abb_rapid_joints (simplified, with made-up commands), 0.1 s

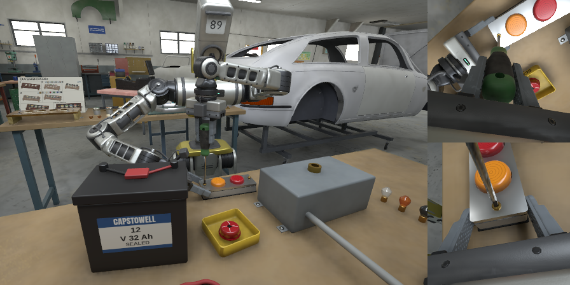R joints 41 50 -55 99 -68 59 -69, 416 -92 27, -5 84 -54, 100 6 0, 71. L joints 102 -3 -84 72 -79 98 -142, 419 -88 204, -1 0 -100, 64 77 -1, 34. Torso joints 475. Base. Camera 1065 -221 426, -91 23 -34, 23 97 2
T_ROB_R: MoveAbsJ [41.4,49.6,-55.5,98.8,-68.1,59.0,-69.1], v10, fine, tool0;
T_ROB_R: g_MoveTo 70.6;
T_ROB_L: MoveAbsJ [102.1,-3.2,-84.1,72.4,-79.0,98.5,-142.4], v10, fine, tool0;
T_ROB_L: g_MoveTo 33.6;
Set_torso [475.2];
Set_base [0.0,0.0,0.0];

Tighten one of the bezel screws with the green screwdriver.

T_ROB_R: MoveAbsJ [41.4,49.7,-55.5,98.9,-68.2,58.9,-69.0], v10, fine, tool0;
T_ROB_R: g_MoveTo 59.3;
T_ROB_L: MoveAbsJ [102.7,-3.3,-83.8,72.2,-78.6,98.9,-140.9], v30, fine, tool0;
T_ROB_L: g_MoveTo 1.3;
